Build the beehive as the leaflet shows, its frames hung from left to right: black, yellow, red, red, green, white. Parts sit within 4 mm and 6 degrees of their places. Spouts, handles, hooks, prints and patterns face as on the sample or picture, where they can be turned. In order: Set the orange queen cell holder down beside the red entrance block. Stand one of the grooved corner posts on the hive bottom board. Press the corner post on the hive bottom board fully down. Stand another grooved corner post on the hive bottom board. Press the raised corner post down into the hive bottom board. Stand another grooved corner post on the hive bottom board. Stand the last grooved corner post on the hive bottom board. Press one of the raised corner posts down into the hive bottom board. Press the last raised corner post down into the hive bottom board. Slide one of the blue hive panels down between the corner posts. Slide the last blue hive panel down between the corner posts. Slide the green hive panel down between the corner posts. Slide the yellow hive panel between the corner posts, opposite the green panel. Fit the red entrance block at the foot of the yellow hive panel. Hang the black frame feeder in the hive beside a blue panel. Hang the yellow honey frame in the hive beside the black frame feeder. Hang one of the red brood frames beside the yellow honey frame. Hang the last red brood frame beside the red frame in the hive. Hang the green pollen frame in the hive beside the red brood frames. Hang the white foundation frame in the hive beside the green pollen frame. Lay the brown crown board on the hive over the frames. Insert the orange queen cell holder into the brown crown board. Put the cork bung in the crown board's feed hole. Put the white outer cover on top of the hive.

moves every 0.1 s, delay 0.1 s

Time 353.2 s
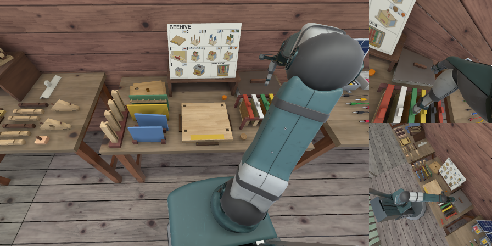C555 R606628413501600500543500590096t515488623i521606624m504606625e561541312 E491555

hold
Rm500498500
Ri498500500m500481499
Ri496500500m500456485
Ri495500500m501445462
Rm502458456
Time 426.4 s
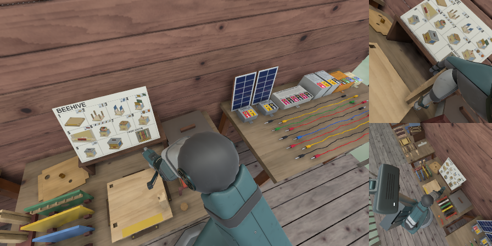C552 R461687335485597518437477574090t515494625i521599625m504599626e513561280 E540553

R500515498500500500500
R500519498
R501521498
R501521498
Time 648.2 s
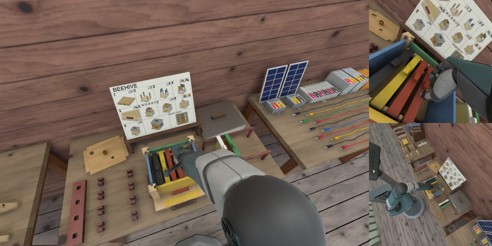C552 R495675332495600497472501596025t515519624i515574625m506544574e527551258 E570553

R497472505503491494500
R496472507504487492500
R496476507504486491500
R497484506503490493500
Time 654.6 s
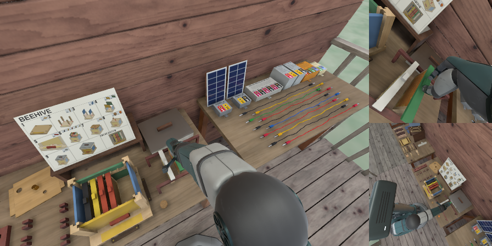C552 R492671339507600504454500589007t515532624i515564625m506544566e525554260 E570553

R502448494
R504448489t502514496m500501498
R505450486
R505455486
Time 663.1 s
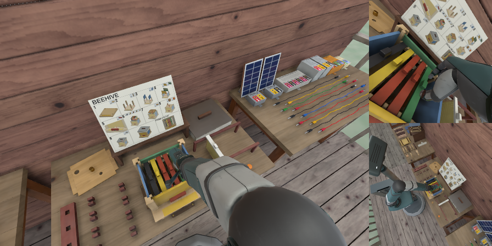C552 R495671327504600506456497590025t515519624i515574625m506544574e528547253 E570553

R532489520503500495500
R541498525503500493500
R545501528503500492500
R546500528503500492500
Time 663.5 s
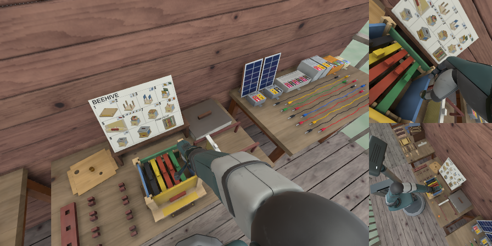C552 R507666334511599509456497590025t515519624i515574625m506544574e533545252 E570553

R546499528504500492500
R546500527503499492500
R547500527503499492500
R546502527503499492500
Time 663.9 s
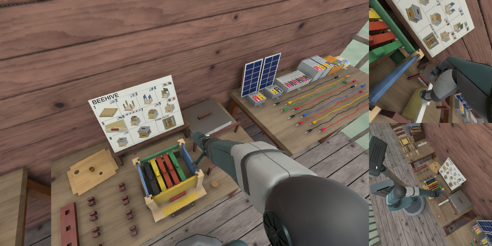C552 R525666346522597513455498589025t515519624i515574625m506544574e539548258 E570553

R543504526502499492500
R533510519501499494500
R518515509
R506515502
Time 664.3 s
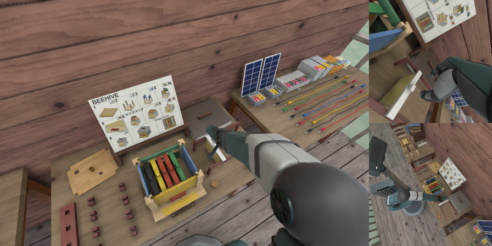C552 R542668357531594516454500589025t515519624i515574625m506544574e545553263 E570553

hold
hold
hold
hold
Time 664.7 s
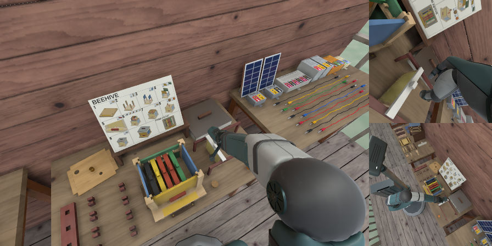C552 R544672357532593516454500589025t515519624i515574625m506544574e545556266 E570553

hold
R501508500
R501517499
R501523499
R501523500
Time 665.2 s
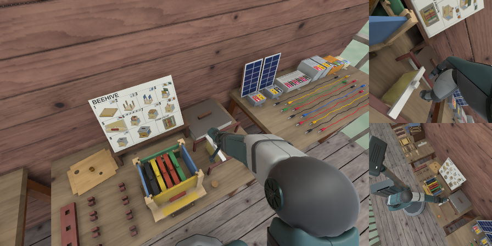C552 R544675357532593516454501589025t515519624i515574625m506544574e545557268 E570553

R501520500
R501516500
R500509500
hold
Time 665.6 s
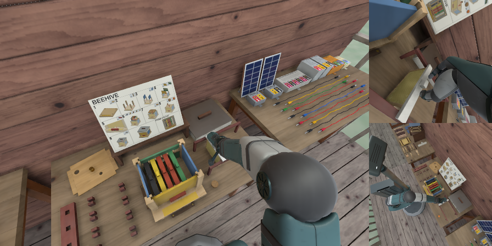C552 R544683357532593516454501589025t515519624i515574625m506544574e545562272 E570553

hold
hold
R500499499t500505500i500496500
hold
Ri500496500
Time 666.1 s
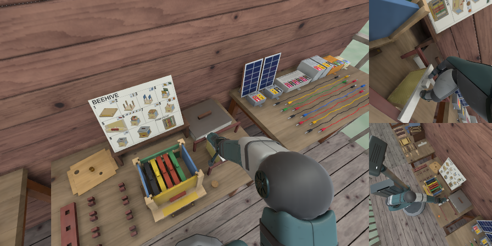C552 R544684357532593516454501589024t515520624i515573625m506544574e545563272 E570553

Rt500504500i500496500
R500500500i500496500
Rt500503500i500496500
Rt500503500i500496500
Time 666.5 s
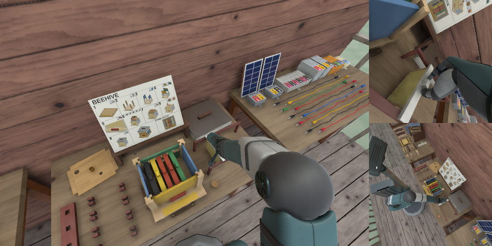C552 R544684357532593516454500589016t515525624i515568625m507544574e545563272 E570553

Rt500504500i500496500
Rt500504500i500496500
Rt500504500i500495500
Rt500501500i500498500
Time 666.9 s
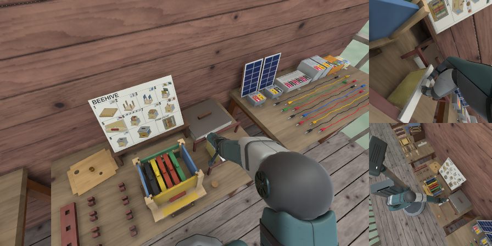C552 R544684357532593516454500589010t515529624i515564625m507544574e545563272 E570553

Rt501507498i501492497m500500498
Rt501513496i502487495m500500497
Rt501515495i502486495m500500497
Rt501516495i502486495m500500497
Rm500500497
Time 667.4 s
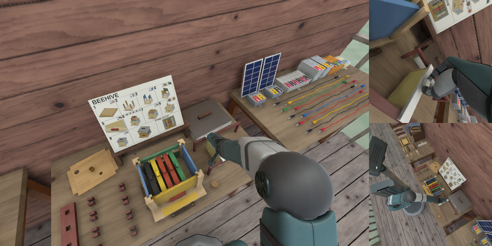C552 R544684357532593516454501589008t515530624i515562625m507544572e545563272 E570553

Rt501515496m500500497
R500498500m500500497
R500491500
R500482499m500500497
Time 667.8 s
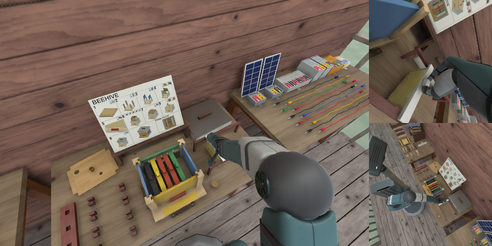C552 R544684357532593516454501589008t515530624i515562625m507544568e545563272 E570553

R500471499
R500463499i502486496m500500497
R500455500
R500450498500500500500m500501498
